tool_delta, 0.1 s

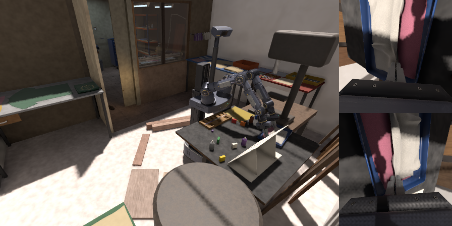R 847 921 1178, 34 87 -37, 59 -50 -63, 3. L 983 921 1303, 34 87 -36, -59 50 64, 2. Base. Camera 1759, 0 51 86, 100 0 0

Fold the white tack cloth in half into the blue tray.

R500491501502500500503 L500509500498500500498 B500500500
